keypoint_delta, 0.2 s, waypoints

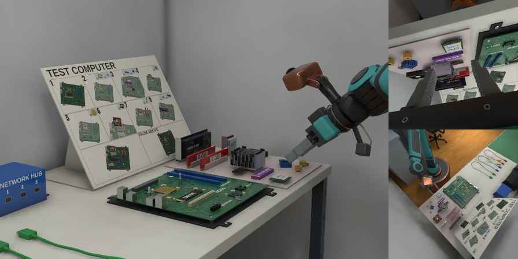R 230 316 1177, -61 69 39, -55 0 -84, 56. Camera 388, 0 22 98, 100 1 0

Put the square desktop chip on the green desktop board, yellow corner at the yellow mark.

R494505503
